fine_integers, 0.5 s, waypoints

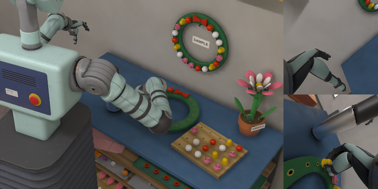R 478 -217 760, 34 0 -94, 29 95 11, 15, tips 13 25 104, 20 52 105, 5 53 105. L 570 146 971, 25 -5 -97, -95 16 -26, 81, tips 13 10 103, 18 -89 104, 3 -90 105. Base. Camera -930 -814 2021, 72 31 -63, 39 -92 0
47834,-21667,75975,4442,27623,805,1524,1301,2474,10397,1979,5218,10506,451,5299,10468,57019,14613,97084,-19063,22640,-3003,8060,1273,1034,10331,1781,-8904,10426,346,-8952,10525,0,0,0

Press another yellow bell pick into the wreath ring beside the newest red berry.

47572,-21562,74975,4460,27625,804,76,1545,4377,9734,1807,4145,10122,481,4349,10054,57013,14599,97098,-19067,22642,-3009,8060,1274,1033,10331,1781,-8904,10426,346,-8952,10525,2,18,4
